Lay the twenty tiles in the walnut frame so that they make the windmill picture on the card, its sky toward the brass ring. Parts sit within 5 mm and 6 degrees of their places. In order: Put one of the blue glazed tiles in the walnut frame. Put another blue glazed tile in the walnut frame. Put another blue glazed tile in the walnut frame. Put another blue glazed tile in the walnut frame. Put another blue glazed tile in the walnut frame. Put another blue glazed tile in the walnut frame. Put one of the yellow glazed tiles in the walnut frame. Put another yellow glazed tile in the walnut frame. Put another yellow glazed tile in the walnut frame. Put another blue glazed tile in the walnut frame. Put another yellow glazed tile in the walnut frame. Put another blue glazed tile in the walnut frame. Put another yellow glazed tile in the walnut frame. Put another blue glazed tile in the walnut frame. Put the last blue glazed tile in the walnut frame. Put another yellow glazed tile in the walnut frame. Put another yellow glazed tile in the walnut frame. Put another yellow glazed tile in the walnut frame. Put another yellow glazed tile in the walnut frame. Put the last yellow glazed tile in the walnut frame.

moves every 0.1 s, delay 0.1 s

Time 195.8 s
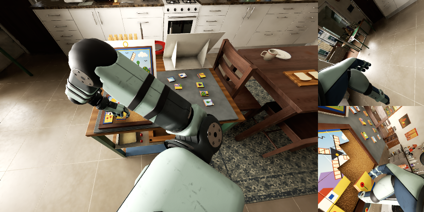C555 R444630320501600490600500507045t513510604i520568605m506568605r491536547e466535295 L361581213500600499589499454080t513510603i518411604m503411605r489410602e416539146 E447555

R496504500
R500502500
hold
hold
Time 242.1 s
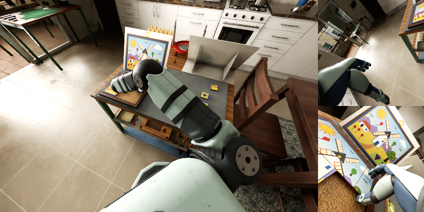C555 R464635380507598517537482591058t512502604i520573605m506573605r492536547e490552309 L365581267500600499563499422080t513510603i518411604m503411605r489410602e389538184 E470555

hold
R500497497501501499500t501499500i500503500m500503500r500499502
R502493494m500504500r500498505
R514487495i500503500m500503500r500498505
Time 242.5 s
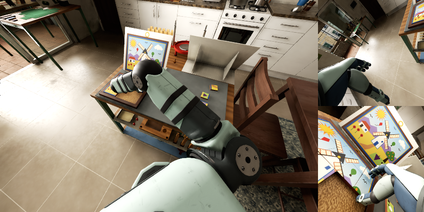C555 R464634380508598518538480591060t512502604i520575605m506574605r492535548e490553309 L365581267500600499563499422080t513510603i518411604m503411605r489410602e389539184 E470555

R530483499500499500500r500499505
R546486502500498501500t500501500r500500504
R556490503499497501500r500500503
R561495503498497501500r500500502
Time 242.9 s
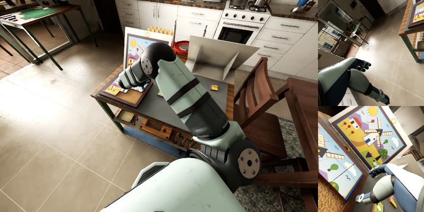C555 R478629380507598518536480591062t513502604i520576605m506576605r492534554e497542311 L365581268500600499563499422080t513510603i518411604m503411605r489410602e389539184 E470555

R560498503498498501500
R560500503497498501500
R560500503496497501500
R561500503496497501500
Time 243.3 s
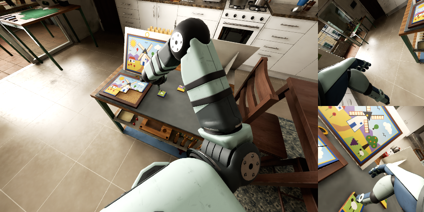C555 R503628382506599515533484593062t513502604i520577605m506576605r492534555e516532316 L365581267500600499563499422080t513510603i518411604m503411605r489410602e389539184 E470555

R561500503496498502500
R561500504495498502500
R560500504495498502500
R561500504495498502500
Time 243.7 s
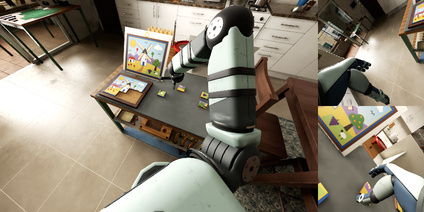C555 R528628383503600509530491595062t513502604i520577605m506576605r492534555e537528318 L365581267500600499563499422080t513510603i518411604m503411605r489410602e388539184 E470555

R560500504495498502500
R560500504496498501500
R560500503497498501500
R559500503498498501500
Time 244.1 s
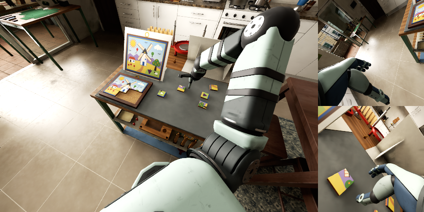C555 R553628385501600503528497596062t513502604i520577605m506576605r492534555e558528315 L365581267500600499563499422080t513510603i518411604m503411605r489410602e388539184 E470555

R560500504498498501500
R560500504499498500500
R558501503500498500500
R552502503500498500500e518511497
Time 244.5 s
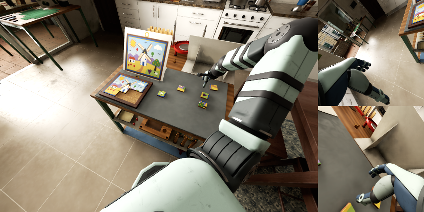C555 R578628387500600500524500597062t513502604i520577605m506576605r492534555e572531311 L365581268500600499563499422080t513510603i518411604m503411605r489410602e388539184 E470555

R543503502e511510501
R530502501500499500500e507508502
R519501500
R511500500
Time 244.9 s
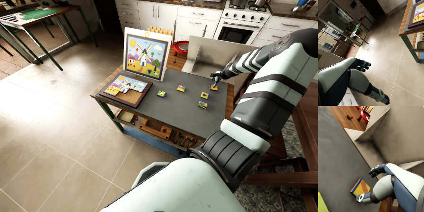C555 R595630388500600500522500598062t513502604i520577605m506576605r492534555e578535311 L365581268500600499563499422080t513510603i518411604m503411605r489410602e388539184 E470555

R505500500
hold
R500499499
hold
hold
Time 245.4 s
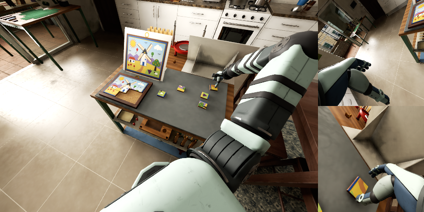C555 R597630388500600500522500598062t513502604i520577605m506576605r492534555e580536311 L365581268500600499563499422080t513510603i518411604m503411605r489410602e388539184 E470555

hold
hold
R499499499
hold
R499499498
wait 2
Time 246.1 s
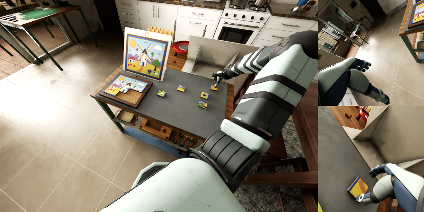C555 R596630388500600500522500598062t513502604i520577605m506576605r492534555e580536311 L365581268500600499563499422080t513510603i518411604m503411605r489410602e388539184 E470555

hold
R501512497
R503523494t500502500i500499500m500498500
R503525495t500506500i500495500m500495500
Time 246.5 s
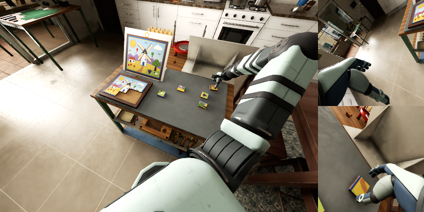C555 R597633388500600500522500597062t513502604i520577605m506576605r492534555e580537311 L365581268500600499563499422080t513510603i518411604m503411605r489410602e388539185 E470555

R501517498t500509500i500492500m500492500
R500508499t500505500i500490500m500495500
Rt500505500i500495500m500495500
R500500498t499500500i500501500m500499500
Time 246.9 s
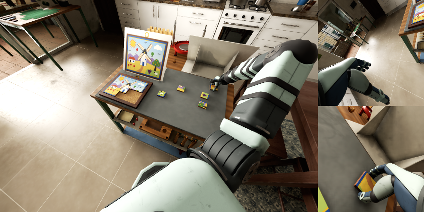C555 R597639387500600500522500598048t513508604i520569606m505570605r492534555e581542313 L365581268500600499563499422080t513510603i518411604m503411605r489410602e388539184 E470555

Rt500506500i499499500m500498500
Rt500511499i499496499m500496499r500500498
Rt501514499i499494500m500494499
Rt501512499r500500497
R500499499t501513499i500492500m500492499
Ri500492499r500500498
R500498499r500500498
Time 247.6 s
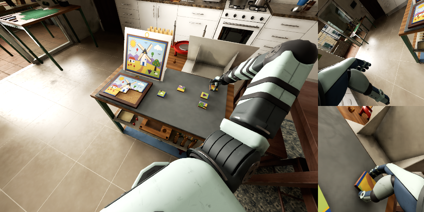C555 R597639387500600500522500598045t513511605i520569606m506569605r492534552e581542313 L365581268500600499563499422080t513510603i518411604m503411605r489410602e388539184 E470555

R500497499r500500498
R500491499501500501500
R498484498501499501500t501514498m499494499r500500498
R485478497500496500500
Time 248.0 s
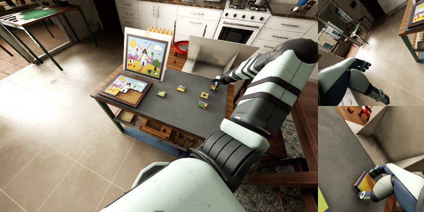C555 R597637387500600500522500598045t513510605i520568605m506568605r492534550e581541312 L365581268500600499563499422080t513510603i518411604m503411605r489410602e388539184 E470555

R470476494500492500500e479476497
R454480493500489500500r500501498
R444487491500486500500
R438493490500485500500
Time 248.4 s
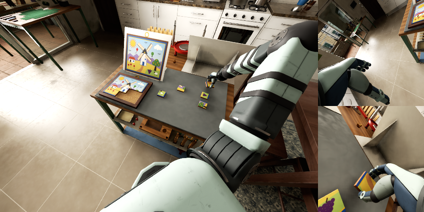C555 R583629385500600500510500599045t513510605i520568605m505568605r492534548e575532311 L365581268500600499563499422080t513510603i518411604m503411605r489410602e388539185 E470555

R438496490500484500500
R439498490500484500500r500501500
R440499490500485501500
R439499490500485502500
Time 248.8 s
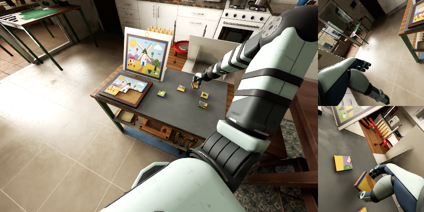C555 R557628381500600500487500599045t513510605i520568605m505568605r492535547e566526311 L365581268500600499563499422080t513510603i518411604m503411605r489410602e388539184 E470555

R439499490500485502500
R439498490500484501500
R439498491499484502500
R439498491499485502500
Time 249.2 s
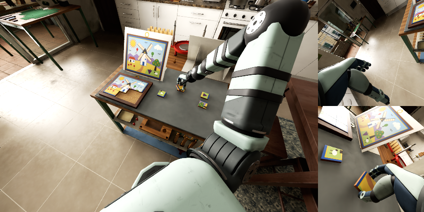C555 R531628377498600499465500594045t513510605i520568605m505568605r492536547e556524313 L365581268500600499563499422080t513510603i518411604m503411605r489410602e388539184 E470555

R441499491499485502500
R440499490499485502500
R440499491499485502500
R439498491499485503500
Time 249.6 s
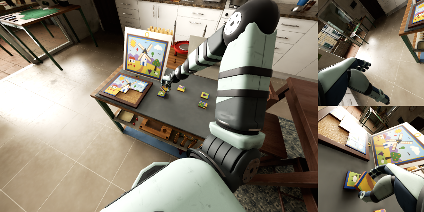C555 R505628373496600496446501584045t513510605i520568605m505568605r492536547e545525315 L365581268500600499563499422080t513510603i518411604m503411605r489410602e388539184 E470555

R439498491499485503500
R440498492499485502500
R441499492499485501500
R440499492499485501500
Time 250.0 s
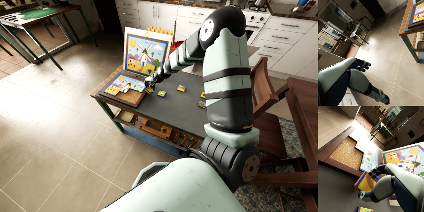C555 R479628369494600493429500570045t513510605i520568605m505568605r492536547e533528317 L365581267500600499563499422080t513510603i518411604m503411605r489410602e388539184 E470555

R439499491500485501500
R439499491500485501500
R442500492500485501500
R448501493500487501500
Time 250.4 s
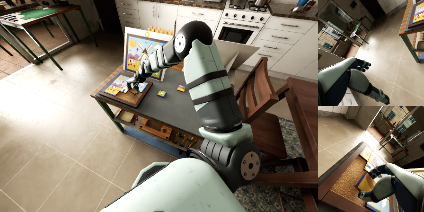C555 R453628365495600491415501552045t513510605i520568605m505568605r492536547e519534318 L365581267500600499563499422080t513510603i518411604m503411605r489410602e389539184 E470555

R457504494500489501500
R469506496500492501500
R481508497500495501500
R492506499
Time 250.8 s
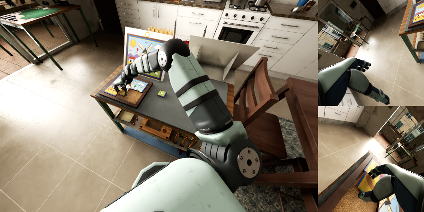C555 R436631363496599490408500539045t513510605i520568605m505568605r492536547e508544319 L365581267500600499563499422080t513510603i518411604m503411605r489410602e389539184 E470555

R499503499
R502500500
hold
hold
hold
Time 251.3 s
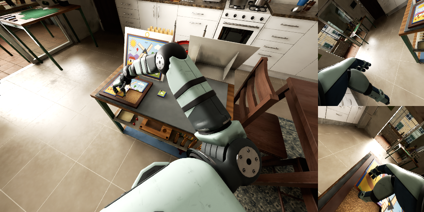C555 R435632363496599490408500538045t513510605i520568605m505568605r492536547e506546319 L365581267500600499563499422080t513510603i518411604m503411605r489410602e389539184 E470555

hold
R503500500
hold
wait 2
R502505500499500498500
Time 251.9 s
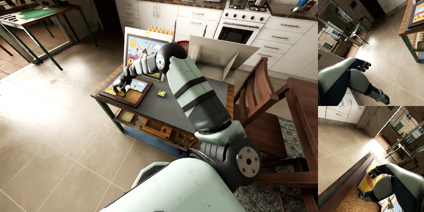C555 R435632363496599490408500538045t513510605i520568605m505568605r492536547e507546320 L365581267500600499563499422080t513510603i518411604m503411605r489410602e389539184 E470555

R503509502499500497500
R504508504499500498500
R504504505500500499500
R503503502505500498500
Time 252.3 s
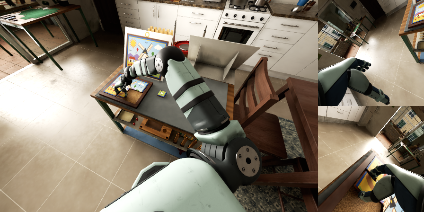C555 R436635364499599489408503538045t513510605i520568605m505568605r492536547e506549320 L365581267500600499563499422080t513510603i518411604m503411605r489410602e389539184 E470555

R502505500509500496500t501511499i499495500m500495499
R501504500507500497500t500504500i499498500m500498500
R501501501504501500500t499500500i499500500m500501500
R502497500506500508500t499499500i500501500
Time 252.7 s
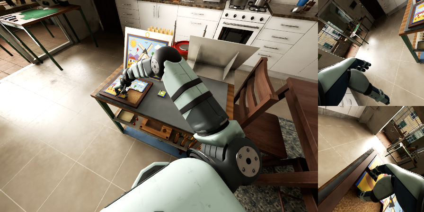C555 R436637365502600497408503538046t514509605i520569605m505568605r492536547e503548319 L365581268500600499563499422080t513510603i518411604m503411605r489410602e389539185 E470555

R502495499509500515500m500501500
R497495501507500515500t499499500i500501500m500501500
R490496503504500510500t499497500i500503500m500503500
R489498504t500496500i500504500m500504500
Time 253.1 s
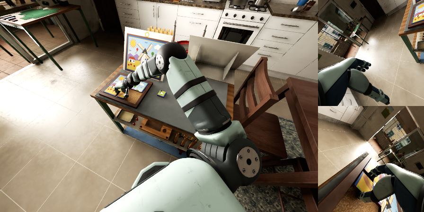C555 R434636365485599507409483538049t513508605i520570605m505570605r492536547e506546319 L365581267500600499563500422080t513510603i518411604m503411605r489410602e388539184 E470555

R491499503
hold
R500499500
hold
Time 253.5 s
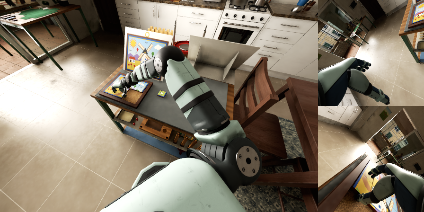C555 R431635366483598507409482538057t513503605i520573605m505573605r492536547e505549320 L365581267500600499563499422080t513510603i518411604m503411605r489410602e389539184 E470555

hold
R504497499500500501500t500499500i500503500m500503500r500499502
R509493498r500499504
R521486500i500503500r500498505
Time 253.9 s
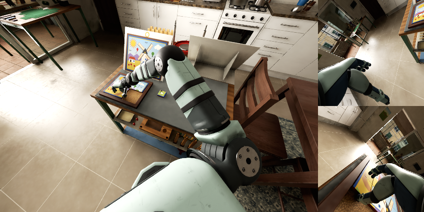C555 R432635366482598507409481538059t513503605i520575605m505575605r492535548e506548320 L365581267500600499563499422080t513510603i518411604m503411605r489410602e389539184 E470555

R533483503r500499505e524482504
R545484506r500499504
R554490508r500500503
R558495509499500498500
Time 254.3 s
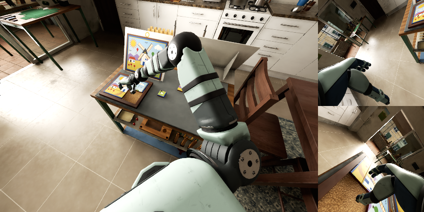C555 R446629368482598508409481538061t513502605i520577605m505576605r492533554e515541321 L365581267500600499563499422080t513510603i518411604m503411605r489410602e389539184 E470555

R559498509498501497500
R558499509498501496500
R558500509498500495500
R558500509497500494500
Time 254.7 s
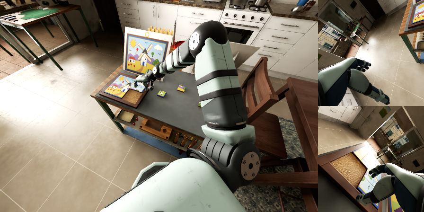C555 R471628373487599506409486539061t513502605i520577605m505576605r492534555e529535322 L365581267500600499563499422080t513510603i518411604m503411605r489410602e389539184 E470555

R559500509497501494500
R558500510497501495500
R557500510498500495500
R558500510498500495500
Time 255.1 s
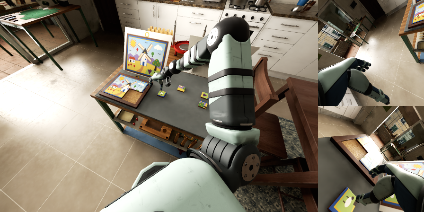C555 R495628377495600502409495540061t513502605i520577605m505576605r492534555e541533322 L365581267500600499563499422080t513510603i518411604m503411605r489410602e388539184 E470555

R558499509
R558500509499501498500
R557501509
R551502508
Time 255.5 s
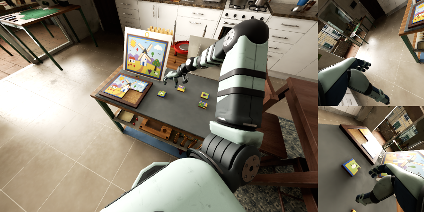C555 R520628381500600501409499541061t513502605i520577605m505576605r492534555e552534322 L365581267500600499563499422080t513510603i518411604m503411605r489410602e388539184 E470555

R542502506
R529502504500501500500
R519502503
R510501501
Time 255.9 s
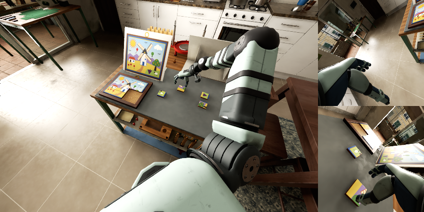C555 R535629384500600501409499541061t513502605i520577605m505576605r492534555e561538321 L365581267500600499563499422080t513510603i518411604m503411605r489410602e388539184 E470555

R505500500
hold
hold
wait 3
R499499498
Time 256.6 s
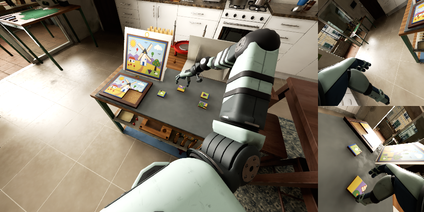C555 R537630384500600500409500542061t513502605i520577605m505576605r492534555e563539322 L365581268500600499563499422080t513510603i518411604m503411605r489410602e388539184 E470555

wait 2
R500499499
hold
R500501499
R502512499
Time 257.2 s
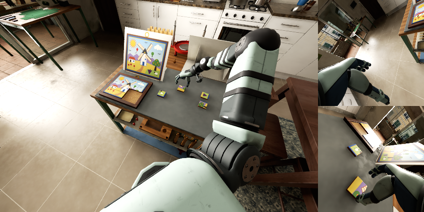C555 R537630384500600500409500542061t513502605i520577605m505576605r492534555e563539322 L365581268500600499563499422080t513510603i518411604m503411605r489410602e388539184 E470555

R503524499t500502500i500499500m500498500
R503525499499500500500t500505500i500495500m500495500
R501518500t500508500i500492500m500491500
R500508499t499505500i500490500m500495500
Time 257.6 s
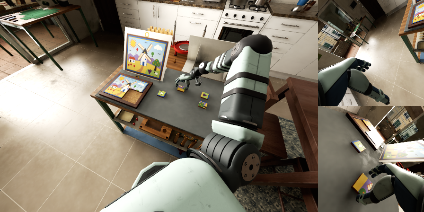C555 R538637384500600500409500541058t513504605i520575605m505575605r492534555e563544324 L365581268500600499563499422080t513510603i518411604m503411605r489410602e388539184 E470555

R500502498t499504500i500496500m500495500
Rt500499500i500496500m500496500
Rt501505500i500499500m500497500
Rt501510499i499497499m500497499r500500498
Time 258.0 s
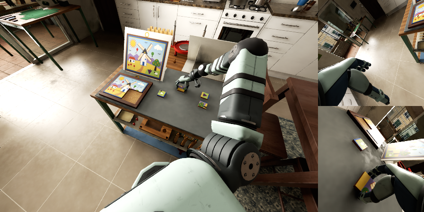C555 R538640384500600500409500541048t512508605i520568606m505568605r492534555e563545325 L365581267500600499563499422080t513510603i518411604m503411605r489410602e388539184 E470555

Rt501515499i499496500m500496499
R500498500m500495499r500500497
R500490500t501514499i500493500m500492499
R498482499501501500500i500492499r500500498
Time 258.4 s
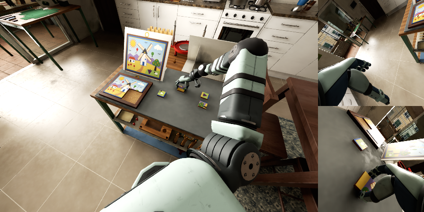C555 R538640384500600499409500542045t513510605i520569606m505568605r492534553e563545325 L365581267500600499563499422080t513510603i518411604m503411605r489410602e388539184 E470555

R485476496t500513498r500500498
R470476494r500500498
R454480492500499500500
R443487490500498500500r500500498
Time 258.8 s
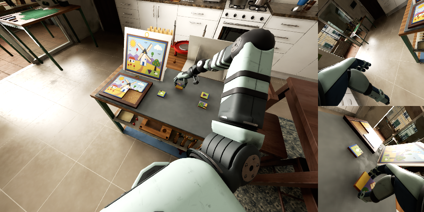C555 R531631383500600500409500542045t513509605i520567605m506567606r492534551e559538322 L365581267500600499563500422080t513510603i518411604m503411605r489410602e388539184 E470555

R438493489
R438497489
R438499489500499500500r500501498
R439499489
